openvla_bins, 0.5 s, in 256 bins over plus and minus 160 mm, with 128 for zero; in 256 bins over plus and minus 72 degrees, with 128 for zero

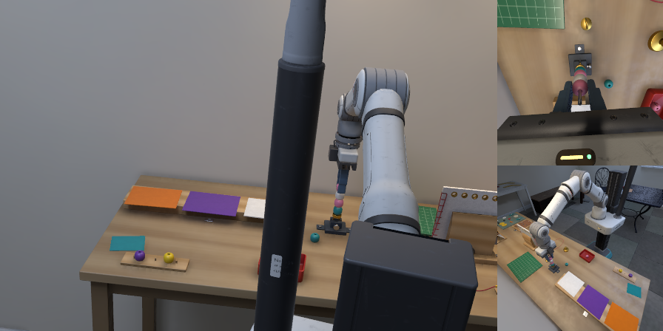R 252 57 1561, -7 91 40, -5 40 -92, 24. Camera 1588, 7 -92 -40

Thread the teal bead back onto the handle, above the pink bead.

128 124 126 128 128 128 90
